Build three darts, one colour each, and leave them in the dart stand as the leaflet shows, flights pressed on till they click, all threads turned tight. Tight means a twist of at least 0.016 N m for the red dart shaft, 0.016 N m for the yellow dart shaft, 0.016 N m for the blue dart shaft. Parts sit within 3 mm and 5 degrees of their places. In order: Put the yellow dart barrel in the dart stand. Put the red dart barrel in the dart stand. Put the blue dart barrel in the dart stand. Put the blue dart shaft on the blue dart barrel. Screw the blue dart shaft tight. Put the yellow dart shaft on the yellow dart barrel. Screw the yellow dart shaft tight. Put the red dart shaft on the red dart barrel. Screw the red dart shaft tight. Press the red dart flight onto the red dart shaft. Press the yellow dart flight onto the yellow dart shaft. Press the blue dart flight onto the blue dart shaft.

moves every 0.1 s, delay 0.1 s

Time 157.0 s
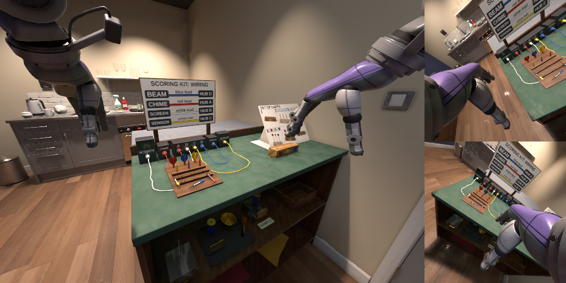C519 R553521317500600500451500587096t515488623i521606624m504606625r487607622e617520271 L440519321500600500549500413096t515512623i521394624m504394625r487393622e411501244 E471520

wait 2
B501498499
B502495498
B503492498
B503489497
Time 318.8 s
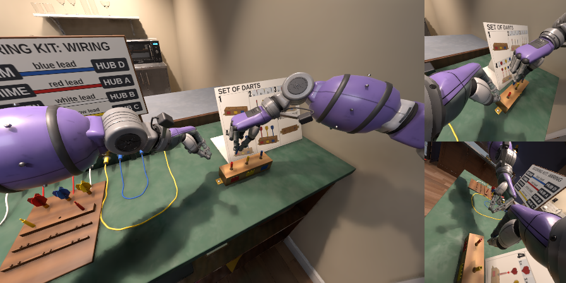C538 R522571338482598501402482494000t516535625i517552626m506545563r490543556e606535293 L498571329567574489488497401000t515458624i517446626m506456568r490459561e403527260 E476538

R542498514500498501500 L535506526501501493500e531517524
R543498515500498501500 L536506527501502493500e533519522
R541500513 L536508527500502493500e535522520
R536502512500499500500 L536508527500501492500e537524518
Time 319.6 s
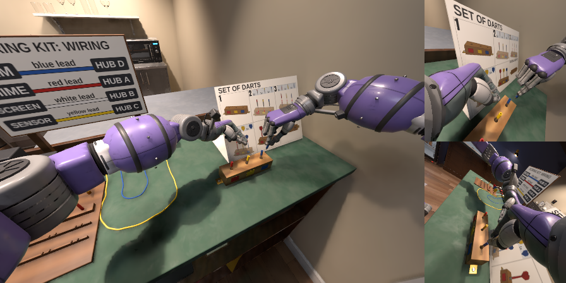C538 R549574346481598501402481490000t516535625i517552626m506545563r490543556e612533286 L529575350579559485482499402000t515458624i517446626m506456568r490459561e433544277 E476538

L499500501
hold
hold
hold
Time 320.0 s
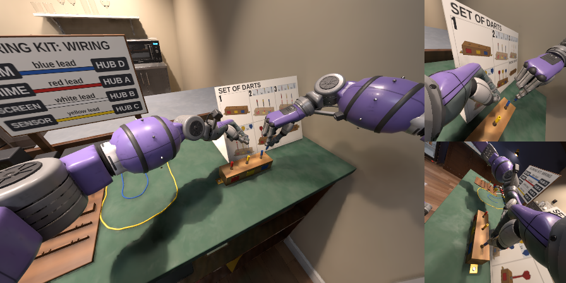C538 R549575347481598501402481490000t516535625i517552626m506545563r490543556e612533286 L530575350580558485482500402000t515458624i517446626m506456568r490459561e436546278 E476538

R500500500 L511511499
L521521498
L524524497
L520519497
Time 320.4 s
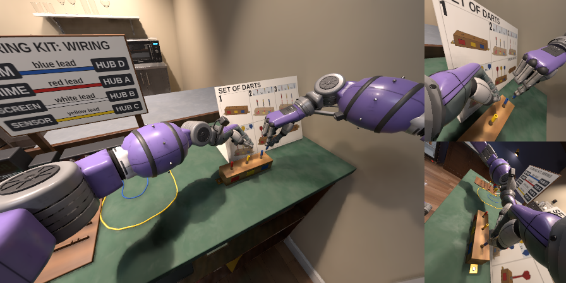C538 R549575347481598501402481490000t516535625i517552626m506545563r490543556e612533286 L535581350580558485482500402000t515458624i517446626m506456568r490459561e440548278 E476538

L515514497
L512510498
L508505499
L507502498
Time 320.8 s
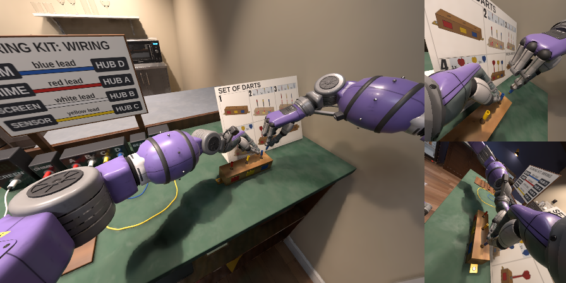C538 R549575347481598501402481490000t516535625i517552626m506545563r490543556e612533286 L541586349580558485482500402000t515458624i517446626m506456568r490459561e446551279 E476538

L506500498
L505500499
L503500500
L501500500t501493497i501507497
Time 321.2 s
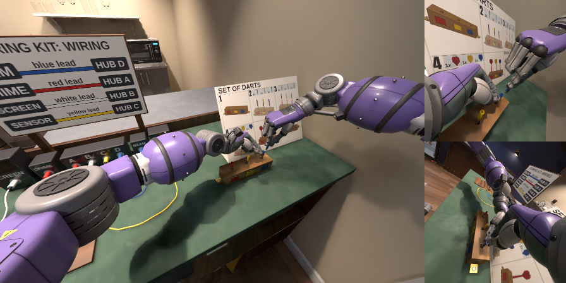C538 R549575347481598501402481490000t516535625i517552626m506545563r490543556e612533286 L544587348580558485482500402000t515457624i517447626m506456568r490459561e447551279 E476538

Lt501494498i501506498m500499498r500499498
Lt501497499i500503499
L501500500m500500499r500500499
L502500500m500500501r500501501
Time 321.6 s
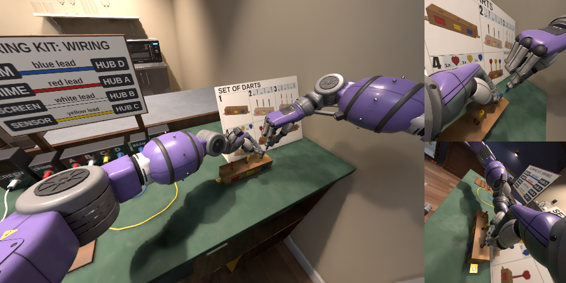C538 R549575347481598501402481490000t516535625i517552626m506545563r490543556e612533286 L544587348580558485482500402000t514456623i517448625m506456567r490458559e448551279 E476538

L502500500
L503500500t501495500i500504499m500500501
hold
L503500500
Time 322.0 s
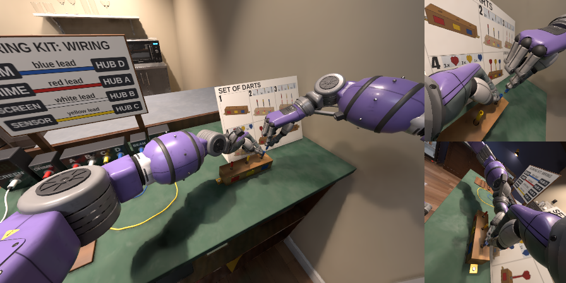C538 R549575347481598501402481490000t516535625i517552626m506545563r490543556e612533286 L544587348580558486482500402000t513456624i517448625m506456568r490459560e448551279 E476538

Lt502495499
hold
L504501500t503494498i501504498
hold
Lm500500499
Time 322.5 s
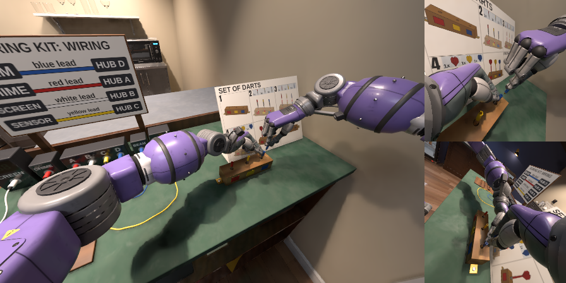C538 R549575347481598501402481490000t516536625i517552626m506545563r490543556e612533286 L545586348580558486482500402000t512456625i517449625m506456568r490459560e449551279 E476538

Li500503499
hold
hold
R499503502499500499500
R498507504497499497500
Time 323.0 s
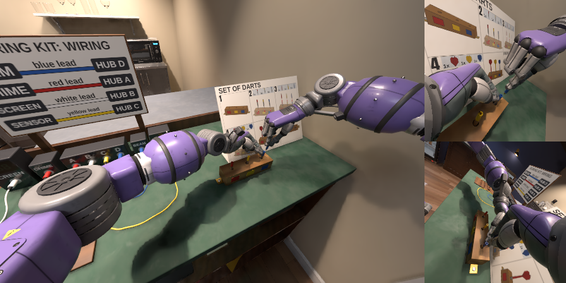C538 R549575347481598501402481490000t516536625i517552626m506545563r490543556e612533286 L545586348580558486482500402000t512456624i517449625m506456567r490459560e449551279 E476538

R498507503
R499505501
R500503500
hold
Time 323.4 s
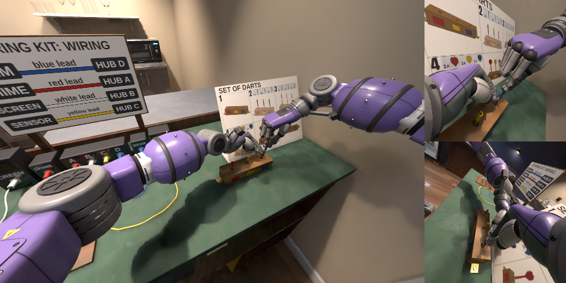C538 R548577347484599498402483490000t516536625i517552626m506545563r490543556e610534288 L545586348580558485482500402000t512456624i517449625m506456567r490459560e449551279 E476538

hold
hold
R501501501
R501501502
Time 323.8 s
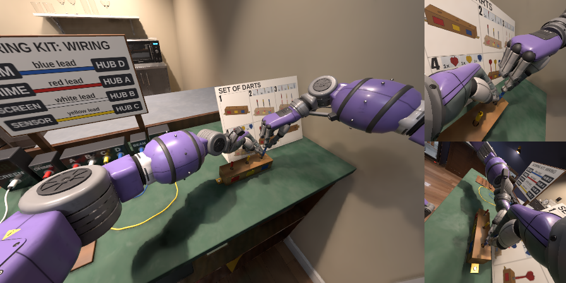C538 R548577348484599498402483490000t516536625i517552626m506545563r490543556e610534288 L545586348580558486482500402000t512456624i517449625m506456567r490459560e449551279 E476538

R501501502
R502501501
R502502500
R501502499
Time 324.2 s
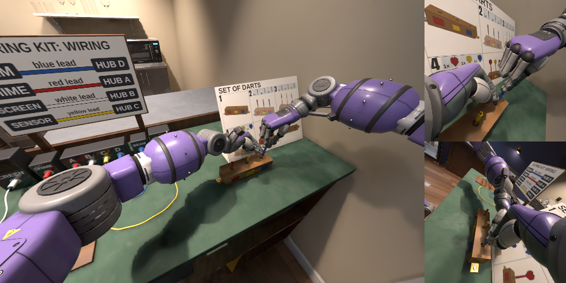C538 R548577348483599498402483490000t516536625i517552626m506545563r490543556e610534289 L545586348580558486482500402000t512456624i517448625m506456567r490459560e449551279 E476538

hold
hold
R500502500
hold
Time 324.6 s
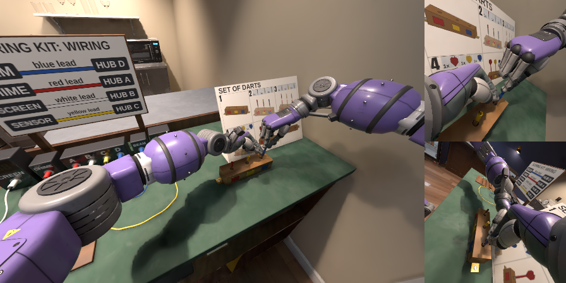C538 R548578348484599499402483490000t516536625i517552626m506545563r490543556e610534288 L545586348580558486482500402000t512456624i517448625m506456567r490459560e449551279 E476538

R500501501
hold
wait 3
R501500500
R501499500
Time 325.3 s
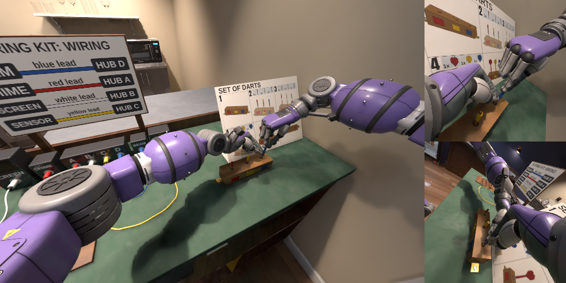C538 R548578348484599498402484490000t516536625i517552626m506545563r490543556e610534289 L545586348580558486482500402000t512456624i517448625m506456567r490459560e449551279 E476538

hold
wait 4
R501499500
hold
hold
